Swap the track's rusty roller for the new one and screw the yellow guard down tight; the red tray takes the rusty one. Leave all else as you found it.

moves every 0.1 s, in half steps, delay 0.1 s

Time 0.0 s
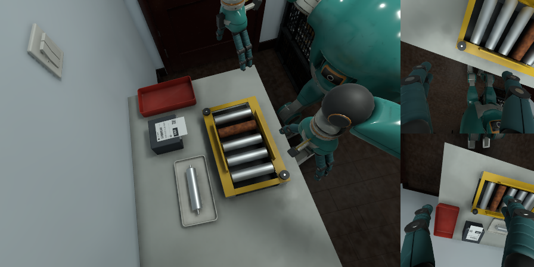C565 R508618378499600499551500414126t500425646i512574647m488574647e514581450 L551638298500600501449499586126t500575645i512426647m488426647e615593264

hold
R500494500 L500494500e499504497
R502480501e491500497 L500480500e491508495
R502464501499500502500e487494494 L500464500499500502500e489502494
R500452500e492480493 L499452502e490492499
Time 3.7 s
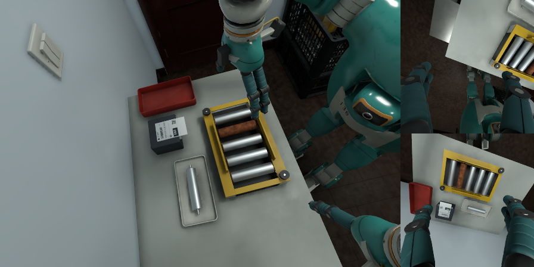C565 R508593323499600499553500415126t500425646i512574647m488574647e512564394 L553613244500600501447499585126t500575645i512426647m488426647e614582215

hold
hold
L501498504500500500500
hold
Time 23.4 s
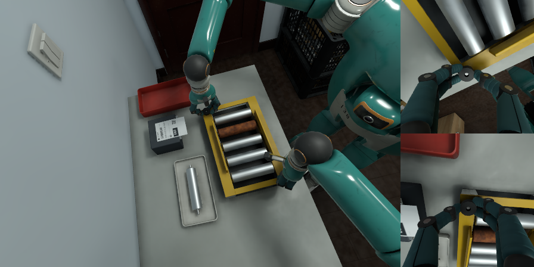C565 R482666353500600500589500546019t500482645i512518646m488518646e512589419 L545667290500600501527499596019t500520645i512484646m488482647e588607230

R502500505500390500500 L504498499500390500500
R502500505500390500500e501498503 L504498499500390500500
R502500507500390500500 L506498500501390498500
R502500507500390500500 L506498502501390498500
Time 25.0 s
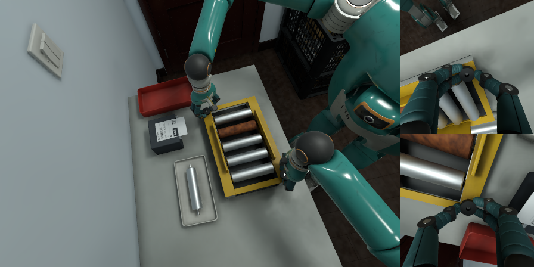C565 R483666353500600500421500439020t500481646i512518646m488519647e513591420 L546667289500600499491499400021t500521646i512484646m488482647e589616231

R497500501500526500500t500497500i500504500m500504500 L500500500500526500500t500503500i500496500m500496500
R498500499500578500500t500493500i500507500m500507500e501490498 L500500500500576500500t500506500i500492500m500493500
R500500500502602501500i500507500m500505500 L500500500500602500500t500506499
R501498498502608501500i500504501 L500500500498610499500t500503500
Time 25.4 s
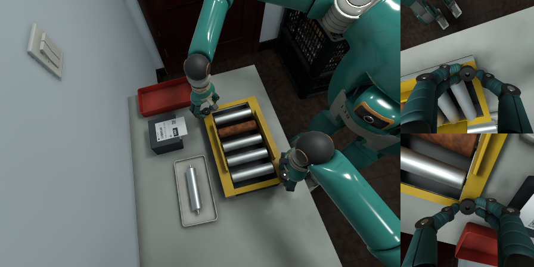C565 R482666354500600500413500450029t500477646i512523646m488523647e513590419 L545667290499600500478500402029t500525646i512479646m488478647e589616231

R502502501500610500500 L500502500498610499500
R500500500500610500500 L500500500500610500500t500499500i500498500
R500500500502610501500 L503500499501610498500
R500500500502610501500e499492496 L501498498500610500500
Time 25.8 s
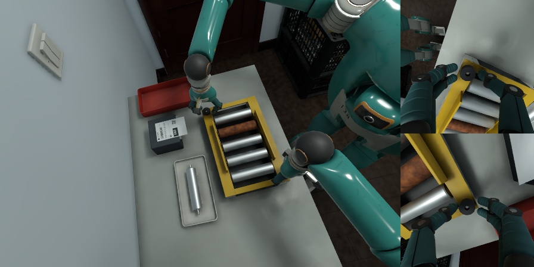C565 R482666354500600500405500530037t500472646i512527647m488526647e513590419 L546667290499600500413499450037t500528646i512474646m488474647e589613230

R500500500500610500500 L498500499500610500500
R500498500500610500500 L500500500500610500500
R500502500502610501500 L502502501500610500500
R500500500502610501500 L500500500500610500500
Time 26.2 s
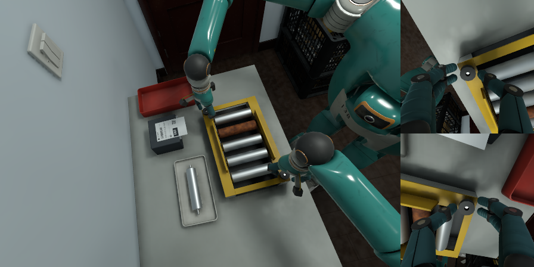C565 R483666354500600500458500591037t500472646i512527647m488526647e513589419 L546667289500600500405500531037t500528645i512473646m488474647e589610230

R500500500500610500500 L500500500498610499500
R500500500500610500500e500494500 L500498500498610499500
R500500500502610501500 L499500502501610498500
R500498500502610501500 L500500500501610498500
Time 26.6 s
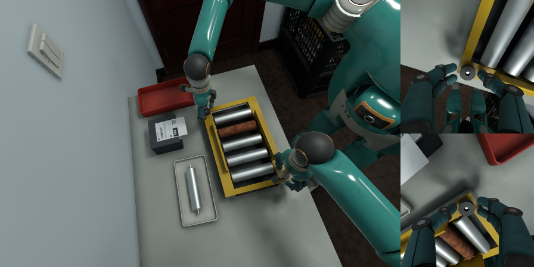C565 R482666354500600500539500592037t500472646i512527647m488526647e513589419 L546667289500600500459500591037t500528645i512473646m488474647e589608230

R500498500502610501500 L498498499500608500500
R500500500502610501500 L500500500500608500500
R500500500500608500500e501494498 L500500500500610500500
R500500500500608500500 L500500500500610500500
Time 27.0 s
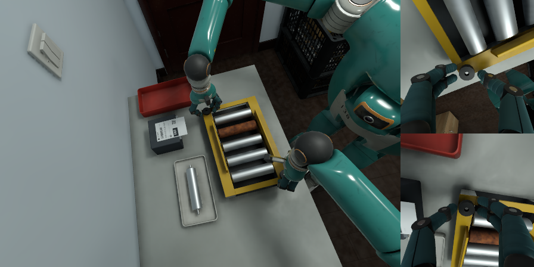C565 R483666354500600500594500534037t500472646i512527647m488526647e513589419 L545667290500600500539500592037t500528645i512473646m488474647e588607230

R500500500502610501500 L500500500501610498500
R500502500502610501500t500502500i500497500m500498500 L502502501501610498500t500498500i500501500m500502500
R498500499502610501500t500506500i500494500m500495500 L500500500500610500500t500495500i500504500m500505500
R499500502500610500500e501492498 L501500498500610500500
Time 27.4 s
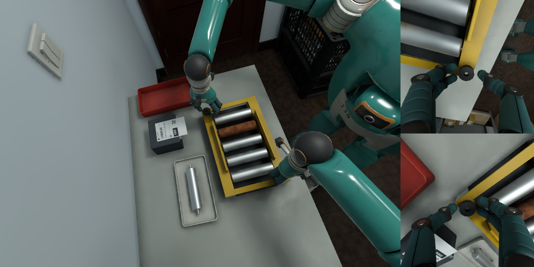C565 R482666353500600500589500454037t500472646i512526647m488526647e513588419 L546667290501600500594499533037t500528645i512473646m488474647e588605230

R502500501500610500500t500506500i500494500m500495500 L500500500500610500500t500495500i500504500m500505500
R500498500502608501500t500506500i500494500m500495500 L500498500500608500500t500495500i500504500m500505500
R500502500502576501500t500506500i500494500m500495500 L500500500500576500500t500495500i500504500m500505500
R500500500500534500500t500500499i500499500m500495500 L500500500500532500500t500495500i500504500m500501500
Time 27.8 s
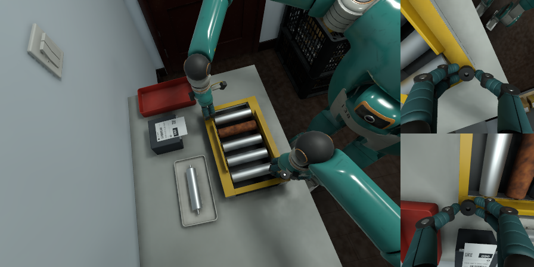C565 R482666354500600500526500403024t500479646i512520647m488521647e513587418 L546667290500600500588500453026t500522645i512478646m488479647e588604230

R500500500t500507497i500495498m500495498 L500500500500508500500t500501500i500504501
Rt500515494i500489496m500490496 Lt500501500i500504501
R500500500500498500500t500523490i500483493m500485493 L499500502500498500500i500504500
R500500500500466500500m500484494 L500502500500466500500t500496499i500501499m500503499
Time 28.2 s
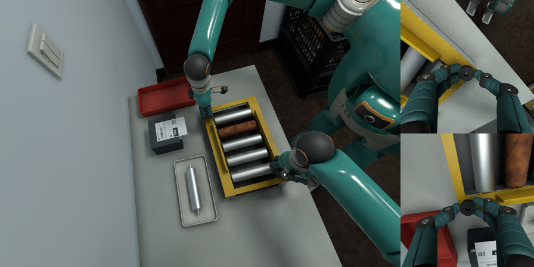C565 R482666354500600500511500401021t500480645i512518647m488519647e513587418 L546667289500600500581500441023t500521646i512482647m488479647e588603230

R500500500498422499500i500483493 L500502500500422500500t500487496i500506497m500509497
R500498500498398499500 L500500500500398500500t500481492i500511495m500514495
R500498500500390500500i500484494m500484494e500496500 L500500500500392500500t500482492i500512495m500515495
R501498498500390500500 L499498497500390500500t500485494i500510497m500512496
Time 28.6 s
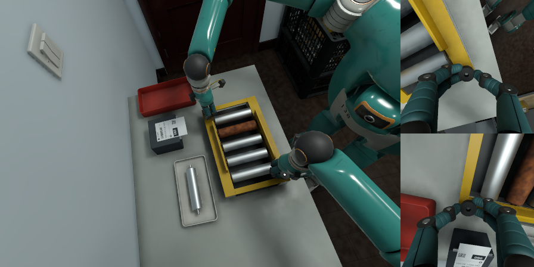C565 R482666354500600500556500417019t500482645i512517646m488519646e513588419 L546667290500600500599500485019t500519645i512483646m488481646e588604230

R501498498498390499500 L499498497500390500500i500510497m500512496
R502498501498390499500 L501498498500390500500t500484494i500511497m500513496e500498500
R502498501500390500500 L501498498499388502500t500482492i500513495m500515495
R502498501500390500500 L501498496499388502500t500480491i500515494m500517494
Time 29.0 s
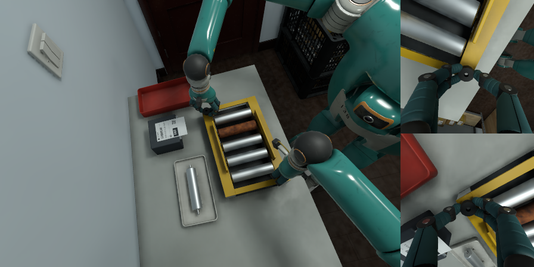C565 R482666353500600500599500486019t500481645i512517646m488519646e513588419 L545667290501600500578499563019t500518645i512483646m488481646e588606230

R504498501500390500500e500500500 L503498497500390500500t500479491
R504498501498390499500 L503498497500390500500
R503498503498390499500 L503498497500390500500m500516494
R503498503500390500500e500500500 L505498498500390500500
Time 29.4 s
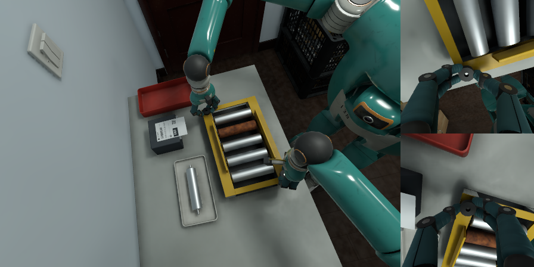C565 R482666353500600500577500563019t500481645i512517646m488518646e512589419 L545667290500600501506499600018t500518645i512484646m488482646e588607230

R503498503500390500500 L504498499500390500500
R503498503500390500500 L504498499500390500500
R502498505500390500500 L504498499501390498500
R502498505500390500500e501494498 L506498500501390498500
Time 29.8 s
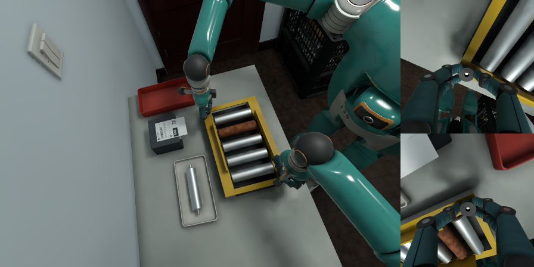C565 R482666353500600500505500600019t500481645i512516646m488518646e512589419 L545667289499600501430499571018t500519645i512484646m488482646e589609230

R501498504500390500500 L506498502500390500500
R501500504500390500500 L506498502500390500500
R500498506500390500500 L505498504500390500500
R500498506500390500500 L503498503500390500500
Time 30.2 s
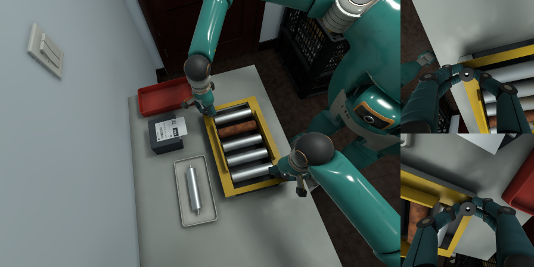C565 R483666353500600500430500571019t500481645i512516646m488518646e513589419 L545667289499600500400499496018t500519645i512485646m488482646e589611230

R498498506500390500500 L503498503500392500500
R498498506500390500500 L503498503500392500500
R499498504500390500500t500519492i500486495m500486495e500496500 L503498503500390500500t500480491i500512495m500514495
R497498503498390499500t500509497i500494498m500493498 L501498504502390501500t500491497i500505498m500506498e499508502
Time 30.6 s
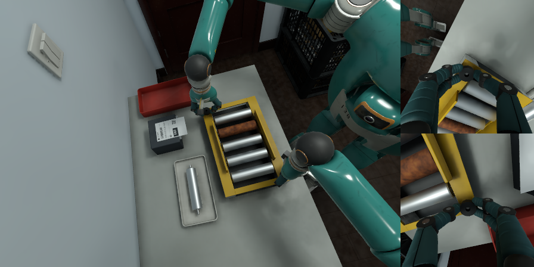C565 R483666353500600500400500496019t500481645i512517646m488518646e513591419 L545667289499600500435499424018t500519645i512485646m488482646e589614230

R497498503498392499500t500499500i500501500m500501500 L501498504502392501500t500501500i500499500m500499500
R497498503500424500500t500498500i500502500m500502500 L501498503500422500500t500502500i500498500m500498500
Rt500498500i500503500m500503500 Lt500503500i500497500m500497500
R497500501500526500500t500497500i500503500m500504500 L499500502500526500500t500503500i500496500m500496500
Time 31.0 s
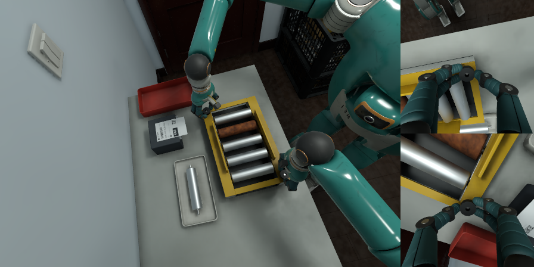C565 R483666353500600500429500430023t500479646i512519647m488520646e513590419 L546666289500600499503499400022t500521646i512483646m488481647e589616231

R500500500500576500500t500494500i500508500m500506500 L499500502500578500500t500506500i500491500m500493500
R500500500502604501500t500494500 L500500500500604500500t500506499m500495500
R500500500502610501500t500496500i500505500 L500500500501608498500t500504500
R500500500500610500500t500499500e501490498 L500500500501610498500t500501500
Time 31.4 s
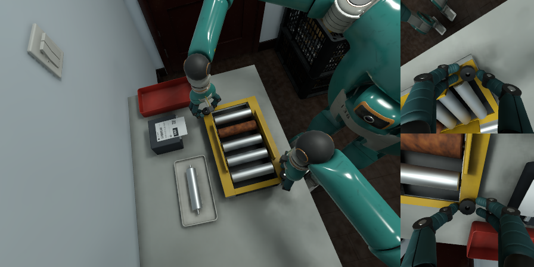C565 R482666354500600500405500469034t500473646i512525647m488525646e513590419 L546666290499600500458499409034t500527646i512476646m488475647e589614231

R500500500500610500500 L501500498500610500500
R500498500502610501500 L501498498500610500500i500500501
R502502501502610501500 L500500500500610500500
R500500500500610500500 L500500500500610500500
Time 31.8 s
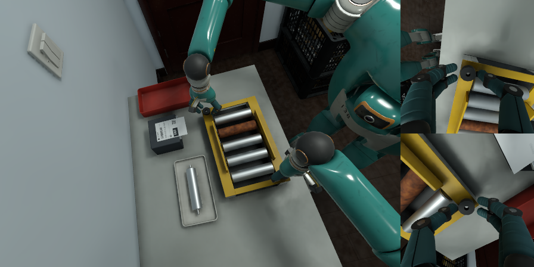C565 R482666354500600500413500549037t500472646i512526647m488526646e513589419 L546666289500600500405500469037t500528646i512474646m488474647e589612230

R500500500500610500500 L500500500500610500500
R500500500502610501500 L500500500500610500500
R500500500502608501500e499490496 L500500500500610500500
R500500500502608501500 L500500500500610500500
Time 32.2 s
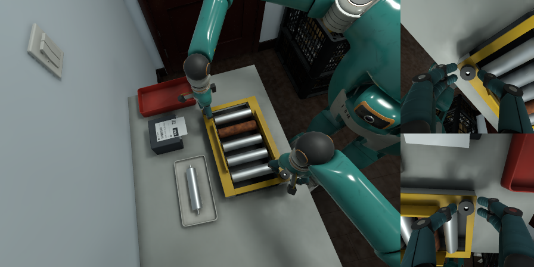C565 R482666354500600500478500597037t500472646i512526647m488526646e513590419 L546666289500600500413500550036t500528646i512474647m488474647e589609230

R500498500502610501500 L500500500500610500500
R500500500500610500500 L500500500500610500500
R500500500500610500500 L500498500500610500500
R500500500502610501500 L500500500500610500500
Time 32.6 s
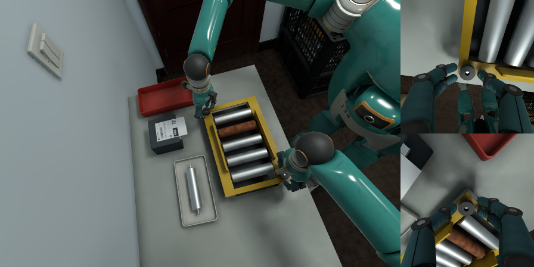C565 R482666354500600500556500583037t500472646i512526647m488526646e513589419 L546667289500600501478499598036t500528646i512474647m488474647e589608230

R500500500502610501500 L500500500500610500500
R500500500502610501500e501490498 L500500500498610499500
R500500500502610501500 L500500500498608499500
R500498500502610501500 L500500500501610498500
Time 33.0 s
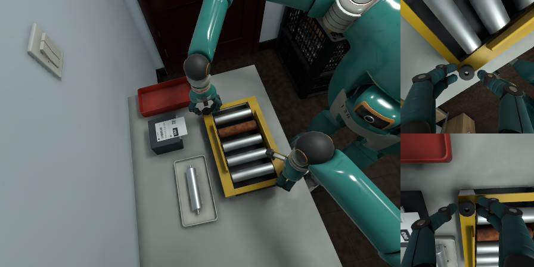C565 R483666354500600500599500514037t500472646i512526647m488526646e513588419 L546666289500600500557500582036t500528646i512474647m488474647e588606230

R500500500500610500500t500502500i500498500m500499500 L500500500501610498500t500498500i500503500m500502500
R500500500500610500500t500505500i500494500m500495500 L500500500500610500500t500495500i500506500m500505500
R500500500502610501500t500505500 L500500500500610500500t500495500
R500500500502610501500t500505500i500494500 L500500500500610500500t500495500i500506500m500505500
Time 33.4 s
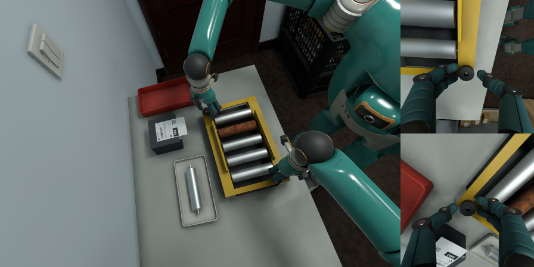C565 R482666354500600500577500436034t500474646i512525647m488525646e513588419 L546666290500600500599500513033t500526646i512476647m488475647e588604230

R500500500500608500500t500505500i500494500m500495500e501490498 L500500500500608500500t500495500i500506500m500505500
R500500500500576500500t500505500i500494500 L500500500500576500500t500495500i500506500m500505500
R500498500500534500500t500505500i500499500m500496500 L498500499500532500500t500499500i500503500m500505500
Rt500502499i500498499m500499500 L498500499t500494498i500505498m500504499
